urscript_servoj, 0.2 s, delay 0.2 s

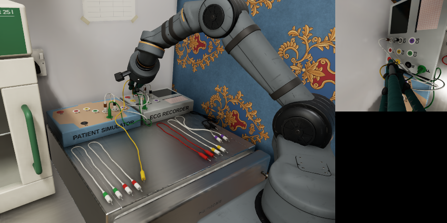R joints 56 -69 43 80 -61 29 94, 777 -91 112, 69 -20 -70, -57 -74 -36, 12. Torso joints 698. Camera -55 392 451, 72 -56 -41, -60 -80 5
servoj([0.9751, -1.1996, 0.7451, 1.3925, -1.0721, 0.5098, 1.6482])
rq_move(231)
set_torso([0.698])

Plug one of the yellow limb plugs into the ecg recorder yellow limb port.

servoj([0.9776, -1.2029, 0.7506, 1.3950, -1.0732, 0.5058, 1.6536])
rq_move(255)
